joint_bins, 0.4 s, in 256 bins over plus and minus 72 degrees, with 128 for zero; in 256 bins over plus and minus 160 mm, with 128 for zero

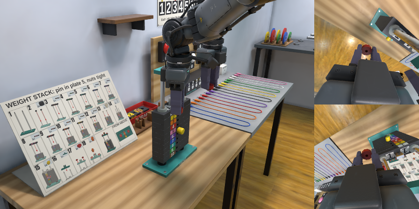R joints -6 34 -63 110 -35 -74 -63, 120 -94 272, 0 0 -100, 26 97 0, 30. L joints -35 14 -41 109 39 -68 25, 119 108 260, 0 0 -100, 36 -93 0, 30. Torso joints 769. Base. Camera -250 715 577, 54 -74 -40, -81 -59 0

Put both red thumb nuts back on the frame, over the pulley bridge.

94 100 178 148 94 100 77 4 170 154 73 147 172 96 152 0 128 128 128 128
